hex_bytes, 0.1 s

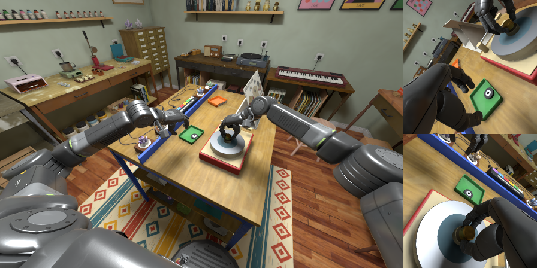R 131 446 469, 1 100 0, -81 0 58, 25, tips 14 28 124, 25 67 125, 7 68 125, -10 42 56, -22 41 51. L -101 415 483, 6 95 31, -75 25 -61, 44, tips 15 -17 124, 24 -77 125, 6 -76 125, -10 -40 66, -21 -39 60. Base. Camera 578, 0 68 73, 100 0 0

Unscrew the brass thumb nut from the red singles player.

80B8028017FD8009CFB027FF7F37FF80080080080080080080080080080080080080080080080080080089B800800800800800800800800800800800800800800800800800800
